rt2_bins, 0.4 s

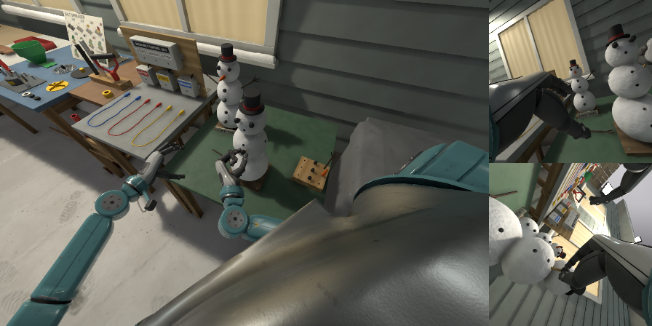R 403 -215 290, 40 -91 -2, 91 40 15, 4, tips 18 32 124, 16 57 126, 7 45 63. L 522 -37 238, 15 -74 -65, -67 40 -62, 85, tips 15 3 125, 21 -97 126, 4 -96 125. Base. Head -33 54. Camera 114 -40 702, 49 -32 -81, -55 -84 0

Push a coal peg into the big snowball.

0 145 127 122 117 122 133 255 128 128 128 128 128 128 128 128 128 128 128 128 128 128 128 29 128 128 128 128 128 128 128 128 128 128 128 128 128 128
